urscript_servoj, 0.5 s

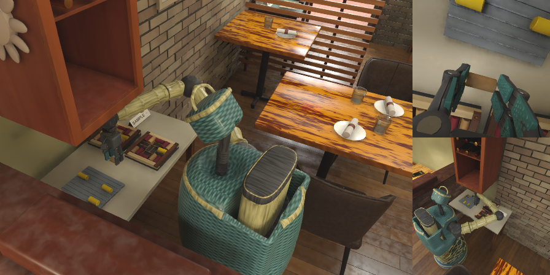R joints 100 32 91 114 -79 -92 -13, 626 6 92, 0 1 -100, 100 8 0, 48. Torso joints 407. Base. Camera -338 755 1202, 40 -66 -64, -83 -55 5
servoj([1.7534, 0.5573, 1.5831, 1.9847, -1.3863, -1.6005, -0.2194])
rq_move(146)
set_torso([0.407])
set_base([0.000, 0.000, 0.0000])

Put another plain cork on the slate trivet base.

servoj([1.7488, 0.8218, 1.5776, 2.0715, -1.3961, -1.6307, -0.4120])
rq_move(166)
set_base([0.000, 0.000, 0.0002])
